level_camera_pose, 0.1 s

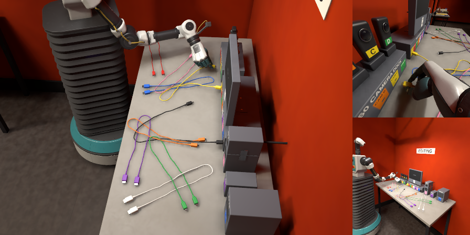R 178 1051 1342, 56 83 -1, -2 0 -100, 4, tips 15 32 125, 16 57 126, 6 44 67, -10 40 59, -21 39 54. Base. Camera 1089, 0 73 68, 100 0 0
R545763585556583499498500400004t500500500i500500500m500500500r500500500l500500500 B500500500

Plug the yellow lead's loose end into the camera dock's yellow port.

R547763585555583496493499400000t501509498i501492498m500500497r500501498l500500499
